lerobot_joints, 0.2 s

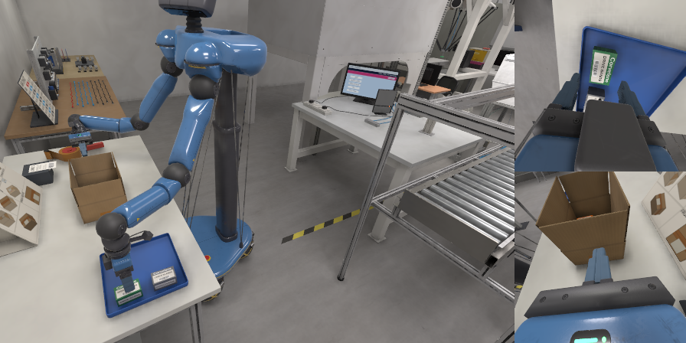R joints 21 28 70 63 -113 87, 565 -205 164, -1 88 -47, 100 1 -1, 0. L joints 41 36 65 0 -101 -40, 507 582 98, 0 0 -100, 1 -100 0, 72. Torso joints 682. Base. Camera 475 1246 870, -46 -71 -53, -86 51 6
{"right_j1.pos": 20.9, "right_j2.pos": 27.9, "right_j3.pos": 70.2, "right_j4.pos": 62.6, "right_j5.pos": -112.9, "right_j6.pos": 87.2, "right_grip.pos": 0, "left_j1.pos": 40.7, "left_j2.pos": 36.1, "left_j3.pos": 65.3, "left_j4.pos": 0.3, "left_j5.pos": -101.4, "left_j6.pos": -40.1, "left_grip.pos": 77, "t1.pos": 681.9, "forward.pos": 0.0, "left.pos": 0.0, "turn_left.pos": 0.0}

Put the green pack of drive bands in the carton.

{"right_j1.pos": 20.9, "right_j2.pos": 27.9, "right_j3.pos": 70.2, "right_j4.pos": 62.6, "right_j5.pos": -112.9, "right_j6.pos": 87.2, "right_grip.pos": 0, "left_j1.pos": 40.7, "left_j2.pos": 36.0, "left_j3.pos": 62.5, "left_j4.pos": 0.3, "left_j5.pos": -98.4, "left_j6.pos": -40.1, "left_grip.pos": 77, "t1.pos": 681.9, "forward.pos": 0.0, "left.pos": 0.1, "turn_left.pos": 0.0}
